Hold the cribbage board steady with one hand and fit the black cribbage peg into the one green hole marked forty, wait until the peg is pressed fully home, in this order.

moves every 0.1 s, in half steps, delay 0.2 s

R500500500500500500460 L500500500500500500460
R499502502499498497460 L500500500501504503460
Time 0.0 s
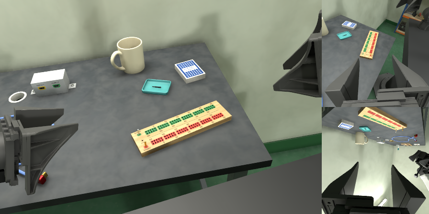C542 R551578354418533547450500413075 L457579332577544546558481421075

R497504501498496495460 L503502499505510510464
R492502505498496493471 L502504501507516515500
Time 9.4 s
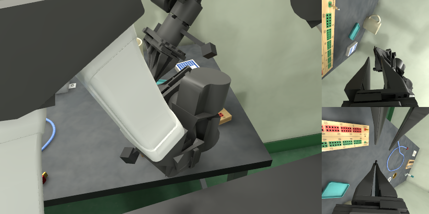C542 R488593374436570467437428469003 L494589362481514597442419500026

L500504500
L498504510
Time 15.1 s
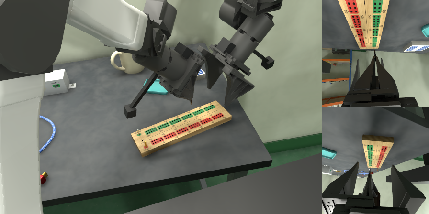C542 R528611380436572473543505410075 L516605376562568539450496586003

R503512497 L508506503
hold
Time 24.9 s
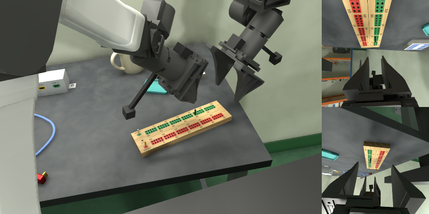C542 R534608383437573473544504410075 L514601375562567540449495586030

R512464509 L482474485
hold
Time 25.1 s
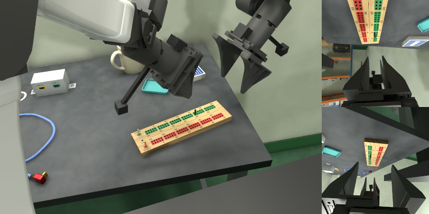C542 R538603384438573472544504410075 L510597373562567541449495586030

hold
L497498497
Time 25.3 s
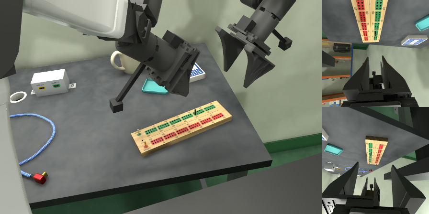C542 R539601384438573473544504410075 L509595372562567540449495586030

hold
hold
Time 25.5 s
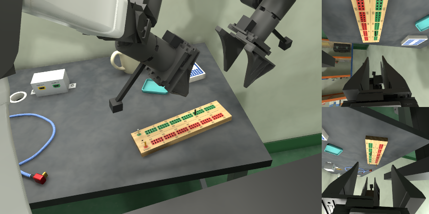C542 R539601384438573473544504410075 L509595372562567540449495586030

hold
hold
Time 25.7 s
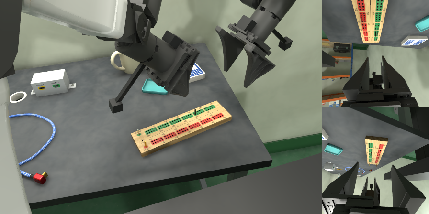C542 R539601385438573473544504410075 L509595371562567540449496586030

hold
hold
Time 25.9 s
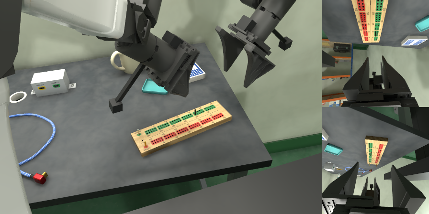C542 R539601385438573473544504410075 L509595371562567540449496586030

hold
hold
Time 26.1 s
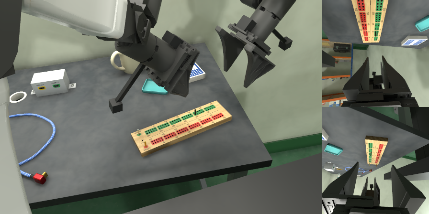C542 R539601385438573473544504410075 L509595371562567540449496586030

hold
hold
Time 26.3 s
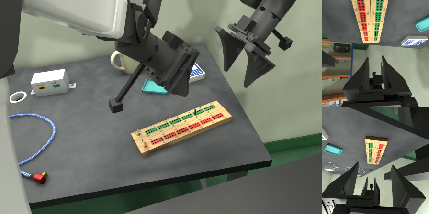C542 R539601385438573473544504410075 L509595371562567540449496586030

hold
hold
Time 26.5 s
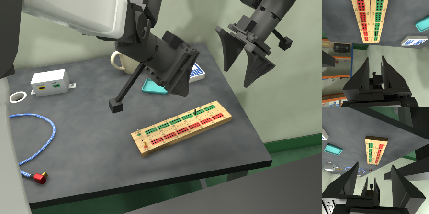C542 R539601385438573473544504410075 L509595371562567540449496586030

hold
hold
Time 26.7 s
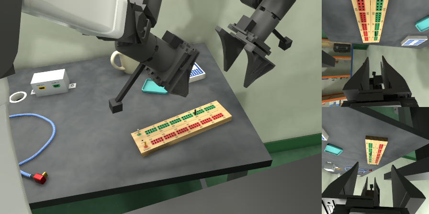C542 R539601385438573473544504410075 L509595371562567540449496586030

hold
hold
hold
hold
hold
R499492502
done
